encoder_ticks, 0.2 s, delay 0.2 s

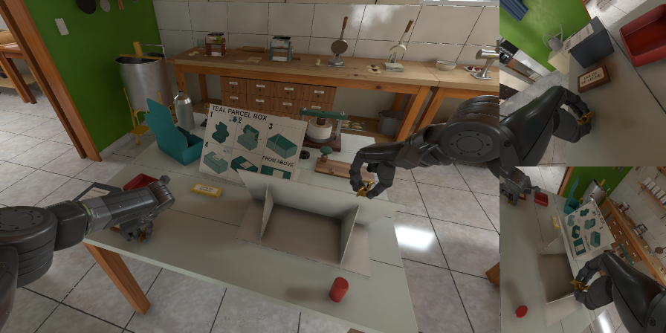R joints 61 73 -42 121 79 -77 23, 419 -296 315, 0 0 -100, 93 37 0, 14, tips 14 30 124, 24 59 125, 6 60 125, -10 43 56, -22 42 51. L joints 76 21 -112 53 62 -80 128, 574 297 15, 1 0 -100, -13 -99 0, 14, tips 14 -30 124, 24 -59 126, 6 -59 125, -10 -40 60, -21 -40 54. Torso joints 360. Base. Camera 80 -11 665, 78 -8 -62, -10 -99 0
2744,2880,1567,3428,2942,1175,2307,14,14,30,124,24,59,125,6,60,125,-10,43,56,-22,42,51,2912,2290,778,2654,2749,1134,3502,14,14,-30,124,24,-59,126,6,-59,125,-10,-40,60,-21,-40,54,360,0,0,2048

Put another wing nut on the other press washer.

2757,2875,1572,3424,2951,1159,2306,0,15,41,121,23,53,123,6,54,122,-10,43,56,-21,41,51,2927,2306,780,2685,2750,1119,3497,0,17,-50,118,22,-50,123,5,-52,122,-10,-41,57,-21,-41,52,360,0,0,2048
